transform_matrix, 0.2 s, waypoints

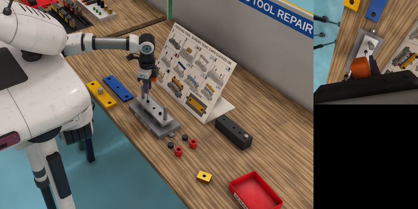R 641 175 142, 0 1 -100, 80 60 0, 21. Base. Camera -26 -871 1140, 42 62 -66, 82 -57 -1
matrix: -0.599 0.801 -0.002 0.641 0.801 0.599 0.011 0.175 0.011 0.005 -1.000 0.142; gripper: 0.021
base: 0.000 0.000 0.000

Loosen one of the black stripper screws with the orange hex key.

matrix: -1.000 -0.022 -0.009 0.641 -0.022 1.000 -0.004 0.174 0.009 -0.004 -1.000 0.140; gripper: 0.000
